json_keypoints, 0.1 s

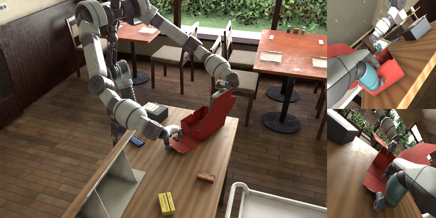R 809 -250 28, 14 26 -95, -2 96 26, 32, tips 25 21 136, 25 91 135, 9 55 93. L 805 116 54, 14 -42 -90, 2 91 -42, 1, tips 24 -47 150, 28 -80 154, 9 -56 78. Base. Camera 1674 -1232 1111, -59 60 -54, 72 69 -1
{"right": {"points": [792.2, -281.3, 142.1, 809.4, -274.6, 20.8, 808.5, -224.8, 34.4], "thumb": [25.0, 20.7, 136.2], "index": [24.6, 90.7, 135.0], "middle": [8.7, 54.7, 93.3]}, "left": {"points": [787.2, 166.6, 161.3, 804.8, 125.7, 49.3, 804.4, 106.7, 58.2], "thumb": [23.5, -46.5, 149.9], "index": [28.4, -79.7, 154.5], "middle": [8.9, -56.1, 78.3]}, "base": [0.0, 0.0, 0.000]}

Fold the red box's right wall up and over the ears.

{"right": {"points": [793.7, -267.1, 157.1, 810.1, -250.0, 38.2, 809.4, -216.2, 48.2], "thumb": [25.6, 27.5, 132.7], "index": [24.5, 90.5, 135.0], "middle": [8.7, 54.7, 93.6]}, "left": {"points": [786.7, 163.1, 145.6, 803.7, 122.7, 33.5, 803.3, 104.5, 41.7], "thumb": [25.5, -71.7, 139.3], "index": [29.9, -46.7, 140.9], "middle": [8.9, -56.1, 78.2]}, "base": [0.0, -0.1, 0.000]}
